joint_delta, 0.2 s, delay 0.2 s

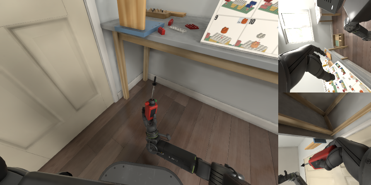R joints 21 22 -75 90 -127 -76 -50, 396 -21 512, 0 7 100, 95 31 -2, 35, tips 17 17 104, 13 65 106, 2 63 108, -12 60 104, -24 72 92. L joints 158 19 -110 67 11 73 77, 342 -66 1029, 43 -64 -64, 81 59 -5, 39, tips 13 -1 105, 18 -77 105, 4 -29 64, -8 -28 56, -17 -29 51. Torso joints 251. Base. Camera 130 8 921, 68 8 -73, 12 -99 0

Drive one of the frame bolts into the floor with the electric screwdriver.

R500499500501500501499486t499537485i501483497m502486496r502491498l501501500 L500502500503500499500501t500500500i500500500m500500499r500500500l501501500 B584552494
